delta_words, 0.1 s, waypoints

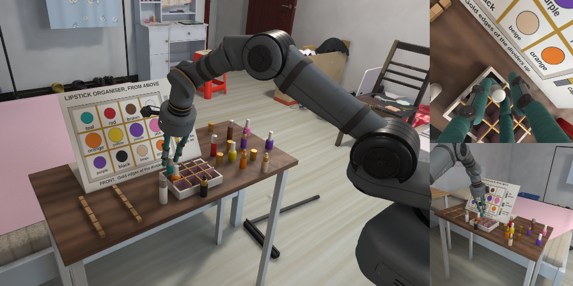R -112 529 843, -18 95 26, -57 -32 76, 32. Base. Camera 1375, 3 48 87, 100 -6 0

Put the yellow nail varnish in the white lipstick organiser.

R up 30 tipnear 1 ccw 1 open 3 B500500500
